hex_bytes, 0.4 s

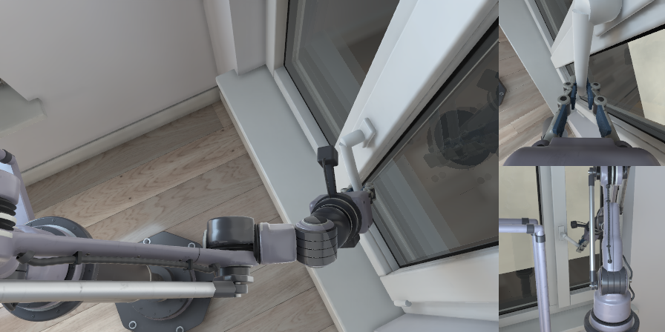R 159 710 172, 42 79 44, 89 -46 -2, 15. Camera 1611, -4 95 30, 100 4 0

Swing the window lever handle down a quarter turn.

8BA7288F58DBAFDA0FFFF
